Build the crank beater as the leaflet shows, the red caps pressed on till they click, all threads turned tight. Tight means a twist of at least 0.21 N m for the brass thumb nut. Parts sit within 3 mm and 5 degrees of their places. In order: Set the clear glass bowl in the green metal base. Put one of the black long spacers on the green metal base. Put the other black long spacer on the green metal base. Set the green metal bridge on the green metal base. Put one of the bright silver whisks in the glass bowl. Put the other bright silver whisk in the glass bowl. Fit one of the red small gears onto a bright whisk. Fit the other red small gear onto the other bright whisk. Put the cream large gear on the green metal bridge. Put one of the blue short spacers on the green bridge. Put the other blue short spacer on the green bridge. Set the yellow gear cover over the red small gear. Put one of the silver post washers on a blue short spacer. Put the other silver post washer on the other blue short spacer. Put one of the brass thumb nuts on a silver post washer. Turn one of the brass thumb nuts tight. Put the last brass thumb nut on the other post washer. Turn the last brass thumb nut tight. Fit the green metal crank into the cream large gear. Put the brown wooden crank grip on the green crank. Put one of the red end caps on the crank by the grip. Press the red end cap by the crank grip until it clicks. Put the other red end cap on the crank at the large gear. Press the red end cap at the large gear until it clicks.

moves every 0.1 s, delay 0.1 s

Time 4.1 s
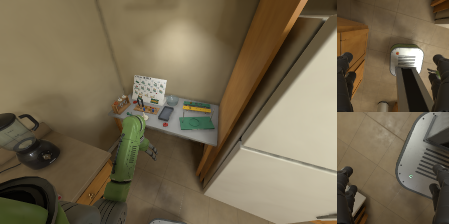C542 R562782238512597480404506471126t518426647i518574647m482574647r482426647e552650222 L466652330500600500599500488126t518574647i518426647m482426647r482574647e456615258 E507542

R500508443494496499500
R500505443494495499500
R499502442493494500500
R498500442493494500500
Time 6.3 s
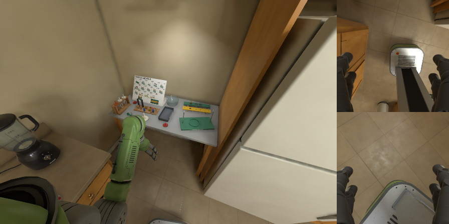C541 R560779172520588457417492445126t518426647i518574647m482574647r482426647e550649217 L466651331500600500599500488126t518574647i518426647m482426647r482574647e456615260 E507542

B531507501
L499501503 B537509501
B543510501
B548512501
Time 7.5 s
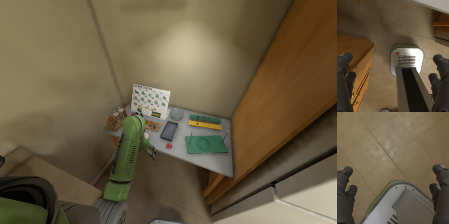C542 R560779171520588457417492445126t518426647i518574647m482574647r482426647e550649216 L466651330500600500599500488126t518574647i518426647m482426647r482574647e456615259 E507542

B570517502
B570517501
B569516502
B567516502
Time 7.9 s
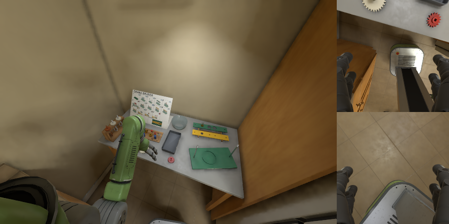C542 R561779171520588457417492445126t518426647i518574647m482574647r482426647e550649215 L466652330500600500599500488126t518574647i518426647m482426647r482574647e456615258 E507542

B565515502
B562515501
B558514501
B554513501
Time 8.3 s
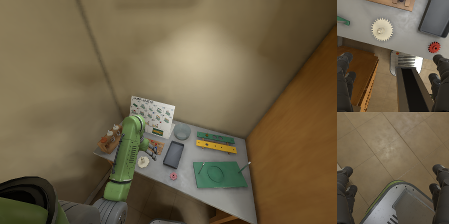C542 R561779171520588457417492445126t518426647i518574647m482574647r482426647e550649215 L466652330500600500599500488126t518574647i518426647m482426647r482574647e456615258 E507542

B550512502
B545511502
B540510501
B534508500
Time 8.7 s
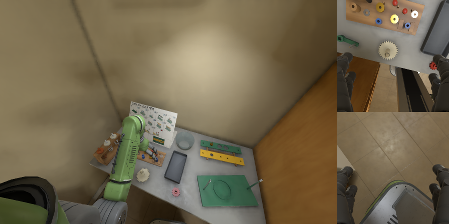C542 R561779170520588457417492445126t518426647i518574647m482574647r482426647e550649215 L466652330500600500599500488126t518574647i518426647m482426647r482574647e456615258 E507542

B528506500
B522505501
B516504501
B509502500
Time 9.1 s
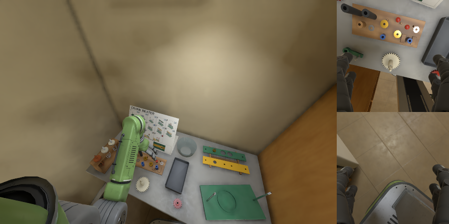C542 R561779170520588457417492445126t518426647i518574647m482574647r482426647e550649214 L466652330500600500599500488126t518574647i518426647m482426647r482574647e456615257 E507542

hold
hold
hold
hold
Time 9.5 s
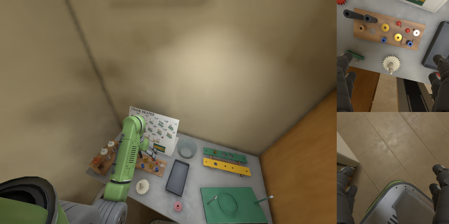C542 R561779170520588457417492445126t518426647i518574647m482574647r482426647e550649215 L466652330500600500599500488126t518574647i518426647m482426647r482574647e456615258 E507542

hold
hold
E494504
R500500500 E473518
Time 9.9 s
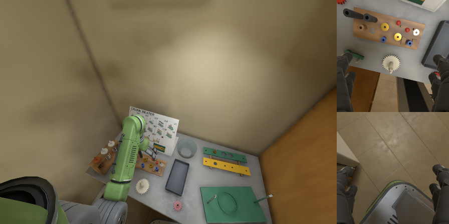C542 R560779171520588457417492445126t518426647i518574647m482574647r482426647e550649216 L466651330500600500599500488126t518574647i518426647m482426647r482574647e456615259 E507542

E442540
E414559
E403566
E416557
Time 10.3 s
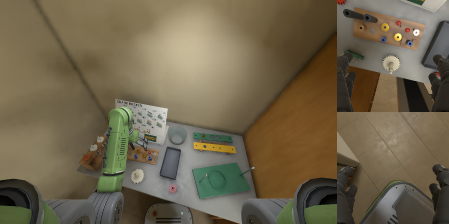C548 R570776184527588461427492432126t518426647i518574647m482574647r482426647e552646226 L449649324500600500600500505126t518574647i518426647m482426647r482574647e452612252 E497548

E446537
hold
hold
hold
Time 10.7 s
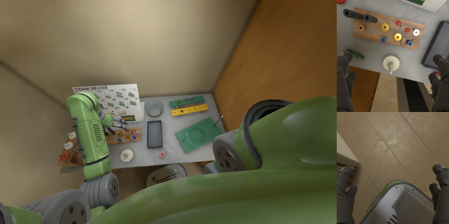C560 R580773207537588470450492414126t518426647i518574647m482574647r482426647e551643243 L424645308500600500594500533126t518574647i518426647m482426647r482574647e448609240 E481560

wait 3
Lt500501500i500499500m500499500r500501500
Lt500506497i500494497m500494497r500506497
Lt500515490i500484491m500484491r500516491
Lt500522485i500477486m500477486r500523486
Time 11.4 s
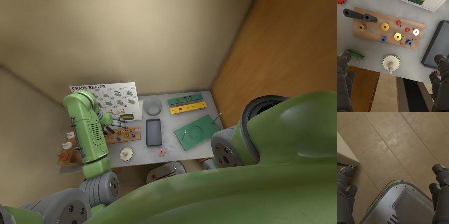C560 R580773208537588471450492414126t518426647i518574647m482574647r482426647e551643243 L424645307500600500594500534126t518578645i518422645m482422645r482578645e448609239 E480560

Lt500521484i500478485m500478485r500522485
hold
Lt500504496
Lt500500499
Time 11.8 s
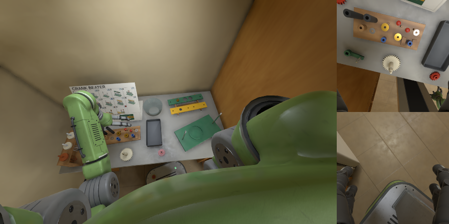C560 R580773208537588471450492414126t518426647i518574647m482574647r482426647e551643243 L424645307500600500594500534126t518601628i518399630m482399630r482601630e448609239 E480560

hold
L504500501500499500500t500496503i500504503m500504503r500496503
L516502505500497500500t500491507i500511506m500511506r500489506
L529504510500495500500t500488510i500513508m500513508r500487508
L541506516500494500500t500497502i500501500m500501500r500499500
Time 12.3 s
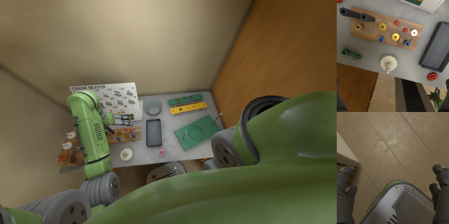C560 R580773208537588471450492414126t518426647i518574647m482574647r482426647e551643243 L428646309500600500593500537126t518594632i518405634m482405634r482595634e448609239 E480560

L545506523500492500500t500487507i500516508m500516508r500484508
L543506531500492500500t500497502i500504502m500504502r500496502
L537506538500492499500t500489506i500517508m500517508r500483508e505502533
L532506544501492499500t500505497i500496498m500496498r500504498e506496537
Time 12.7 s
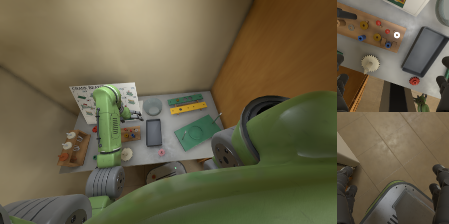C560 R580773208537588471450492414126t518426647i518574647m482574647r482426647e551643243 L445649319499600499589501546126t518585639i518415639m482415639r482584639e450612246 E480560

L527506547501491499500t500499500i500504502m500504502r500496502e506492540
L524506549501491499500t500505498i500493497m500493497r500507497e507494543
L522506549501491499500i500495498m500495498r500505498e508497545
L521506550502491500500e509497545
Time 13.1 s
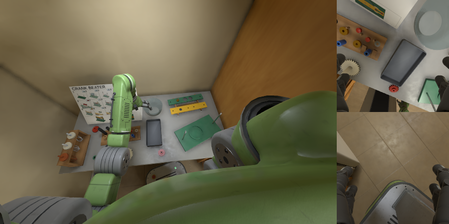C560 R580773208537588471450492414126t518426647i518574647m482574647r482426647e551643243 L456651338500600498582501557126t518587638i518416640m482416640r482584640e453610262 E480560

L520507550502492500500
L519508550502492500500
L519511549502492499500
L518516547502492499500
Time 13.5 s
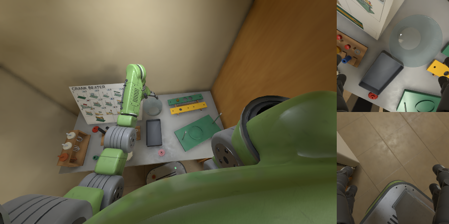C560 R580773208537588471450492414126t518426647i518574647m482574647r482426647e551643243 L465655358499600498575502566126t518588638i518412638m482412638r482588638e457607281 E480560

L517524543502492499500
L515533536502493500500
L511539528502495500500
L506539517
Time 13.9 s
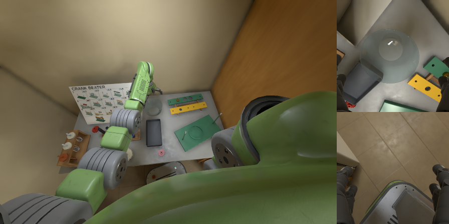C560 R580773208537588470450492414126t518426647i518574647m482574647r482426647e551643243 L472666374499600498568502573126t518588638i518412638m482412638r482588638e461600297 E480560

L502532508502499499500
L500519502
hold
hold
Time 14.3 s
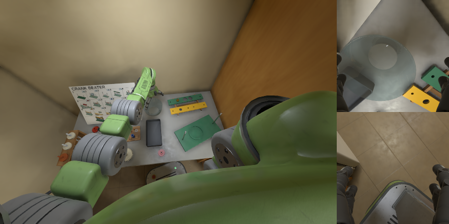C560 R580773208537588471450492414126t518426647i518574647m482574647r482426647e551643242 L473677378500600499567501574126t518588638i518412638m482412638r482588638e463594304 E480560

hold
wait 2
L499499499
L498498498
hold
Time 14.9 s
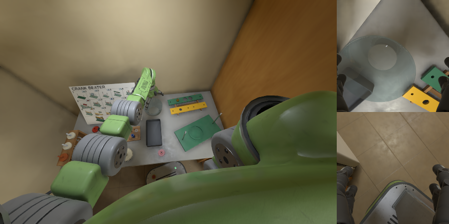C560 R580773208537588471450492414126t518426647i518574647m482574647r482426647e551643243 L473677378500600500567500574126t518588638i518412638m482412638r482588638e462595304 E480560

L499499498
hold
hold
L499500490e499523487
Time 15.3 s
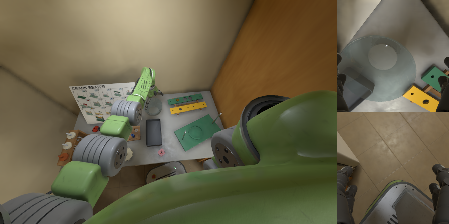C560 R580773208537588471450492414126t518426647i518574647m482574647r482426647e551643243 L473677378500600500567500574126t518588638i518412638m482412638r482588638e462595304 E480560

L499501478e497545472
L498506471500499500500
L499511477
L499516485
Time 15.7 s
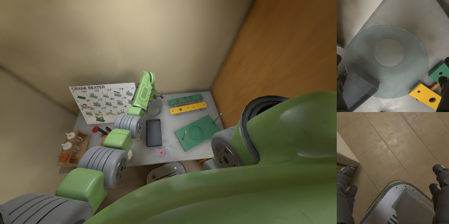C560 R580773208537588471450492414126t518426647i518574647m482574647r482426647e551643243 L473678370500600500566500575126t518588638i518412638m482412638r482588638e461608295 E480560

L500517494
L499513498
L500507500
hold
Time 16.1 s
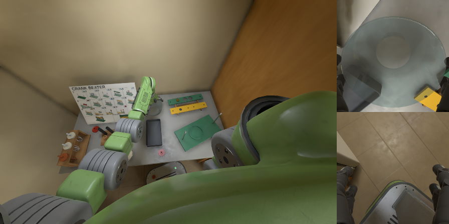C560 R580773208537588471450492414126t518426647i518574647m482574647r482426647e551643243 L473684368500600500566500575126t518588638i518412638m482412638r482588638e461612292 E480560

hold
Lt500494504i500506504m500506504r500494504
Lt500488508i500512508m500512508r500488508
Lt500488508i500513508m500513508r500487508
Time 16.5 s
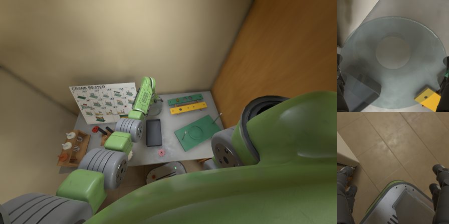C560 R580773208537588471450492414126t518426647i518574647m482574647r482426647e551643243 L473685368500600500566500575126t518585640i518415640m482415640r482585640e461612293 E480560

Lt500498501i500502501m500507503r500498501
L499501498t500497500i500512504m500510503r500491503
Lm500509503
L499495498t500495502i500509504m500506503r500490504
